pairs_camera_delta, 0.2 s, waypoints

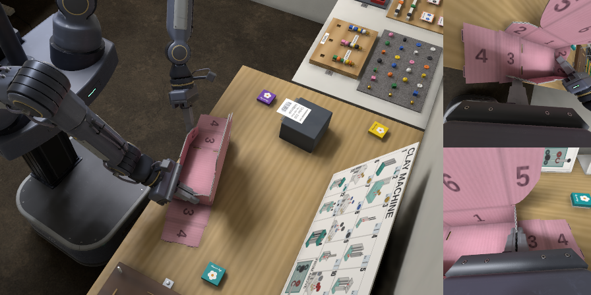R -73 137 1222, 77 49 41, -22 81 -55, 2. L -93 -59 1343, 14 95 29, -25 31 -91, 0. Base. Camera 1896, 0 -56 -83

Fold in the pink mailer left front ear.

R: position x=+0 y=+0 z=+0 rotation rx=+0.1 ry=-0.3 rz=-0.5 grip=-2 | L: position x=+11 y=+6 z=-5 rotation rx=-2.5 ry=-2.9 rz=+3.9 grip=+1 | base forward=+0 left=+0 turn_left=+0.0
